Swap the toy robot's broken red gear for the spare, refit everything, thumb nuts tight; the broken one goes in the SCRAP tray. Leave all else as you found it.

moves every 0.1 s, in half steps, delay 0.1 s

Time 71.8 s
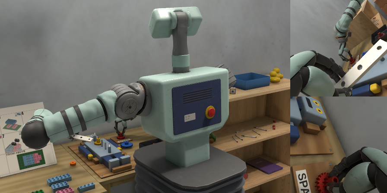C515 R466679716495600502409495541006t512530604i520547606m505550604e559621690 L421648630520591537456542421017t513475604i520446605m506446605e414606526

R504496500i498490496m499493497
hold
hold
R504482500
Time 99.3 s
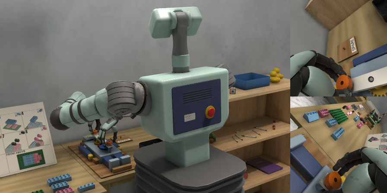C515 R457663648501600501431501428038t513514604i520565605m506564605e540617683 L435663683500600500433500426020t513477604i520444605m506445605e422615597

R503496497497408501500t500506500i500495500m500495500 L505496498500572500500t501490498i499504499m500504499
R503496497499444502500t500508500i500491500m500491500 L505496498500546500500t499500500i500500501m500499500
R503494497500474500500t500499501i500498501m500499501 L505498498499520502500t500501500i500499500
R503496497500496500500t500506498i499499499m500499499 L505498498499502502500t499501500i500498500m500498500
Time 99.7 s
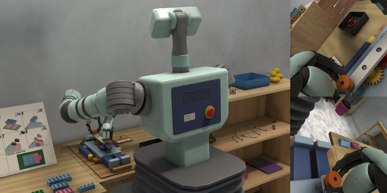C515 R457663648500600500480500402023t513521604i520558605m506557605e531614677 L436663684501600500407501462022t514479605i520444606m506445605e428612607

R503496497502514501500t501513496i499497498m499498498 L503498497499486502500t500501499i500497499m500497500
R503496497502530501500t501516495i499495498m499495497 L503496497499470502500t500501500i500497500m500497500
R503496499500552500500 L503496497499448502500t500503500i500497500m500496500
R503496499500580500500t503515496i499495499m500496499 L502498496500418500500
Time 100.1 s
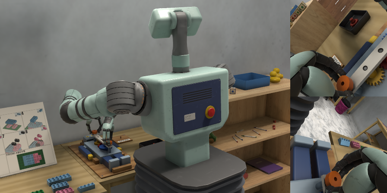C515 R457663648500600500466500406020t512524603i519557604m505556603e536616681 L436663684500600500415500448028t513481604i520441605m506442605e424614600

R503496497500600500500t503517495i499491498m500494499e555510534 L502498496500400500500
R503496497500604500500m500493499 L502496496500396500500i500499500
R503498497499604502500i499490498e528512510 L503496497502396501500m500499500
R503498497499604502500t503517495m500493498 L503496499503396499500e501510492
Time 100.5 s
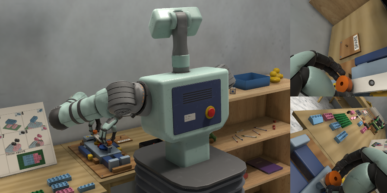C515 R457663648501600501411501454019t512524604i520557605m505556604e546617686 L436663683499600499472499404031t513483604i520439605m506439605e417613589

R503498499500604500500 L502496501503394499500
R501498498500604500500 L500498500500394500500
R501498498502606501500 L500498500499394502500
R500498500502606501500 L500496500499394502500
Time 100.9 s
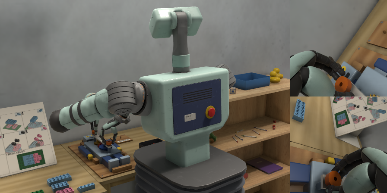C515 R457663648500600499405500530019t512524604i520556605m505555604e542625679 L436663683501600499549499413032t513483604i520439605m506438605e422619594

R500496500503588499500t502509498i500496499m500497499 L500496500501410503500t500494500i500505500m499505500
R501496498503554499500t500501500i500501500m500501500 L501498498499444502500t500490500m499510500
R501498498503524499500t500499500 L501498498497474501500t500495500i500505500
R503498499501504498500t500499500i500502500m500502500 L503496499499496502500i500505500m500499500
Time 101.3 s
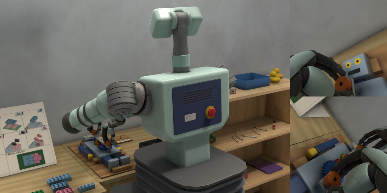C515 R457663648499600499434500575022t511522604i520557605m505556604e536631669 L436663684501600501587499451023t513478605i520443605m505443606e430622602

R503498499501488498500t501499500i500502500m500502500 L503498499499514502500i499501500m500502499
R503498499501472498500t501498500i500503500m500503500 L503498497499530502500t501490498i499503499m500505498
R502498501501448498500t501497500m500503500 L503498497500552500500t501484496i499506498m500509497
R502496501500418500500t501497500i500501500m500502500 L503498499498580499500i499507498m500509497
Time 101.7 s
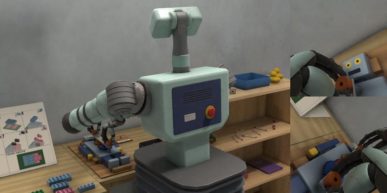C515 R457663648500600500423501564026t511520604i520560605m505559604e539628674 L436663683500600500579500438022t514477605i520443606m505443606e426621598

R503496499500400500500i500501500 L503498499498600499500t500485495i499508498m500509497
R503496499500396500500t501498500m500501500 L503498499500606500500t500483495m500510497
R504496502497396501500 L501498498501606498500t500482494i499508498m500511496
R504498502497394501500m500501501 L501496498501604498500t500481493i499508497m500512495
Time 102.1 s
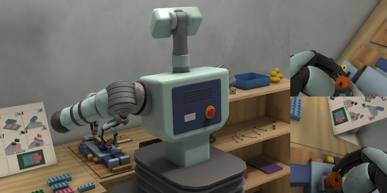C515 R457663647501600501400501496030t512518604i520561605m505561604e546619685 L436663683499600499516499401020t514476604i520445605m505443605e417615589

R501496503497394501500 L500496500501604498500
R499496502498396499500 L500496500500606500500
R500496500500396500500 L502496501500606500500
R503496499497396501500 L502496501501606498500
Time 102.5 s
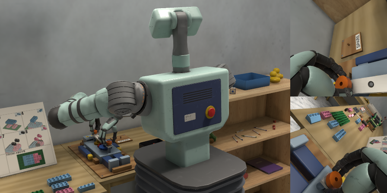C515 R457663648501600501432501426031t513517604i520561605m505561605e539614684 L436663683499600499441499419019t515476604i520445605m505444605e420613596

R503494499497412501500t500506500i500495500m500495500 L504496500501588498500t499490497i499504499m500505498
R503494499499444502500t500510500i500490500 L506496501500556500500t499500500i500501500m500500501
R503496497500476500500t500507500m500495500 L504496500500526500500t499501500i500499500m500499500
R503498497500498500500t500501500i500498500m500494500 L505496498499506502500t499501500i500498500m500498500
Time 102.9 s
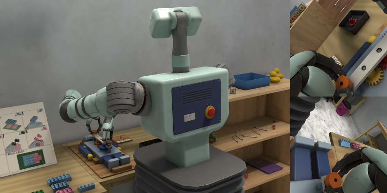C515 R457663648500600500481500402022t513522605i520556605m505557606e531613678 L436663684500600501408501461021t516478604i521445605m505444605e427611607

R503498499502514501500t500499500i500502500m500494500 L505496498497488501500t498501500i500498500m500497500
R503498499502530501500t500506499i500497499m500498499 L503496497498470499500t498502500i500497500m500496500
R502498501500552500500t501514496i499492498m500496497 L503496499499446502500t499503500
R504498502500580500500t502522493i498489497m500492496 L503498499499420502500
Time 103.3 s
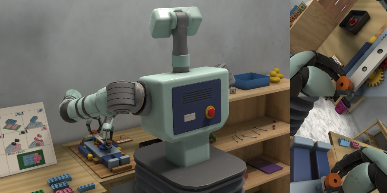C515 R457663648500600500465500406022t512521605i520555605m505556606e535614681 L436663683500600500415500448027t515480605i521442605m505441605e423613600

R504498502500598500500t503522493i498489497m500490496 L503498499500402500500i500499500m500499500
R504498500500604500500e542496529 L503496497502396501500t499501500i500498500m500499500
R503498499500604500500t502519494 L503496497503396499500
R503498499499604502500 L503498499501396498500i499498500
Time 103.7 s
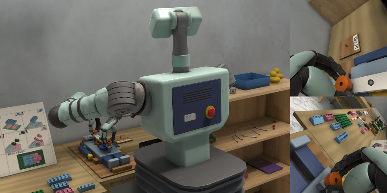C515 R457663648501600501412501453019t512524604i520554605m506556605e544613687 L436663683499600499472499404031t514482605i521440605m505439605e416611589

R503498499499606502500 L502498501500394500500t499500500
R503498499499606502500 L502496501502392501500
R502498501502606501500 L502494501501392503500
R502498501503606499500t504520494 L502496501499394502500
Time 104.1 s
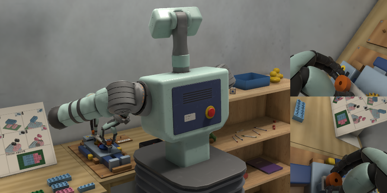C515 R457663648500600499405501530019t512523604i520554605m506556605e541620681 L436663683501600500549499413032t513483605i520439605m505439605e421615595

R503496499502588501500t502510497i499495498m499495498 L502496501499412502500t499495500i500504500m500506500
R503496499502554501500t499500500i500499500m500500501 L502496501499444502500i500510500m500510500
R503498499503526499500t499499500i500501500m500501500 L503498499499472502500t500495500m500505500
R503498499503510499500t500499500i500502500m500502500 Lt500495500i500504500m500500499
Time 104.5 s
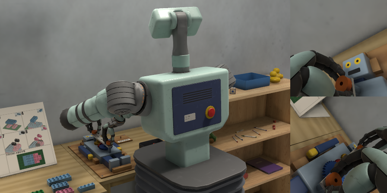C515 R457663648499600499434500575021t512522605i520555605m506557606e534625673 L436663684501600501587500451023t512479605i520444605m506444606e428619602

Rt500499500i500502500m500502500 L503498497t501495499i500499500m500503499
Rt500498500i500503500m500503500 Lt501488497i499503499m499508498
Rt501495500i500506500m500504500 Lt501486496i499506498m499510497
Rt501496500 Lt501488496
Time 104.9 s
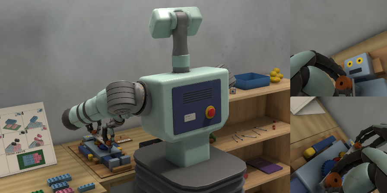C515 R457663648500600500436500577026t511520605i521558606m506559606e534626672 L436663684500600501588500453021t513477604i520444605m505443606e428619603

Rt501498500i499503500 Lt501486496i499508498m500510496
hold
R503496497500490500500 L502496496500510500500t501485496
R503496499500470500500 L503496497500530500500t501484495m500510496
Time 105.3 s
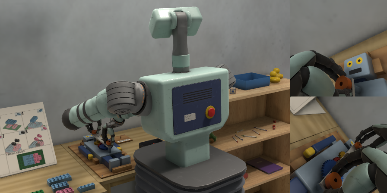C515 R457663648500600500435500576032t512517605i520562605m506562606e534625673 L436663684500600500588500452020t513477604i520445605m505444605e427619602

R503496499500446500500 L503496499500554500500t501483495i499508498
R503496499500420500500 L503498499500582500500t501481494i499509497m499512496
R503498499498402499500 L503498499500600500500e456472451
R502498501498396499500 L501498498500604500500
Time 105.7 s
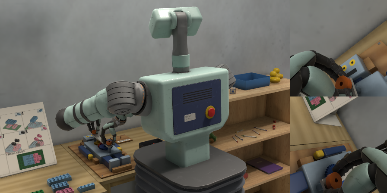C515 R457663648501600501407501537032t512517605i520562605m506562606e542619683 L436663683500600500555500417019t513477604i520445605m505444605e419615593

R502496501497394501500 L501498498500606500500
R502496501497394501500 L501498498500606500500
R501494503499396502500 L501496498501604498500
R499494502499398502500 L500496500501604498500
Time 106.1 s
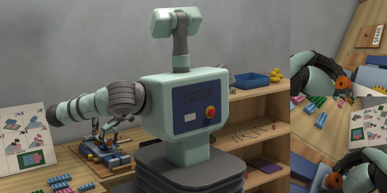C515 R458664648501600501409501459032t512517605i520562606m506562606e544611688 L436663683499600499479499402019t514477604i520446605m505445605e416610590

R500494500498396499500 L500496500501606498500t500480494
R501496498498394499500 L502496501501608498500
R501496498497410501500t500506500i500494500m500494500 L504496500501592498500t499489497i499505499m500506498
R503496497497442501500i500489500 L504496500501560498500t500499500i500501500m500501500
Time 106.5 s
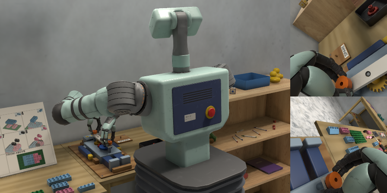C515 R457663648500600500463500407032t512517605i520562606m506562606e533611681 L436663683500600500416500446019t514477605i520446605m505446605e424611603

R503496497500472500500t500506500i500494500m500494500 L504496500500528500500t500501500i500499500m500499500
R503496499502494501500t500501500i500496500m500494500 L505496498499506502500t499501500i500499500m500498500
R503498499502512501500t501505499i500496499m500498499 L505496498499490502500t499501500i500498500m500497500
R503498499500528500500t501512497i499492498m499495498 L504498500500472500500t499502500i500497500m500497500
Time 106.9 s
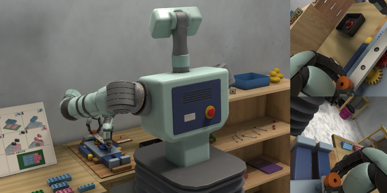C515 R457663648500600500480500402023t512520605i520556606m506556606e531611679 L436663683500600500408500461023t515480605i521444605m505444606e426610606

R504498502500550500500t502517495i499491497m499494497 L503498499500450500500t499504500i500495500m500495500
R504498500500580500500 L501498498500420500500t498504499
R504496500500598500500t503516495i499490497m500493497 L501496498500400500500t498502499
R503496499500604500500t503518495i498488497m500492497e539484532 L503496497500396500500
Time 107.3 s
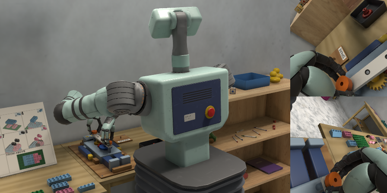C515 R457663648501600501438501422019t511523604i521555606m505555605e541610687 L435663684499600499436499423032t514483605i521440605m505439606e418611594

R503498497500604500500t504519494i498487496m500491497 L506496496500396500500
R505498498499604502500t504521494 L505496498501396498500i499499500
R503496497499604502500 L502496501503394499500
R503496499502606501500t506520493m499491496 L501496503502392501500
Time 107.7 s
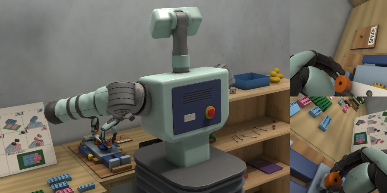C515 R457663648501600500401501489019t510523604i521554606m506555605e543611688 L436663683501600499509499400032t513483604i520439605m505439606e416609591

R503498499502606501500 L502496501501392503500
R501496498502606501500 L502496501501392503500
R501496498502590501500t503512497i498493498m500495498 L502496501499408502500t500496500i500504500m501506499
R501496498502558501500t500501500i500499500m501500500 L500496500499440502500t500490500i500510500
